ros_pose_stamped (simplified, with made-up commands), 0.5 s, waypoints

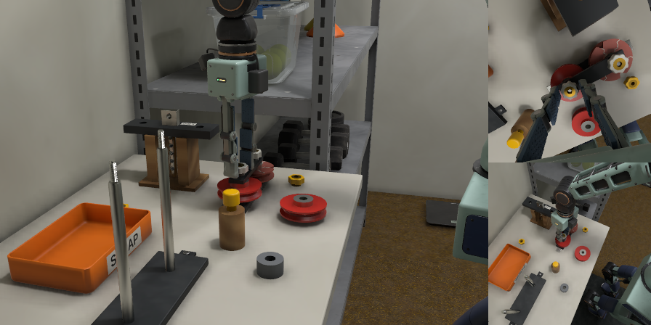R 477 78 84, 0 0 -100, -5 -100 0, 38. Base. Camera 22 854 405, 47 -82 -34, -87 -49 -1
pose: {position: {x: 0.4773, y: 0.0775, z: 0.0844}, orientation: {x: -1.000, y: 0.027, z: -0.001, w: 0.002}}
gripper: {position: 0.0379}
base: {forward: 0.0000, left: 0.0000, turn_left: 0.000}

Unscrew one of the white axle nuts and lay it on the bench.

pose: {position: {x: 0.4772, y: 0.0774, z: 0.0850}, orientation: {x: -0.838, y: 0.545, z: 0.002, w: 0.003}}
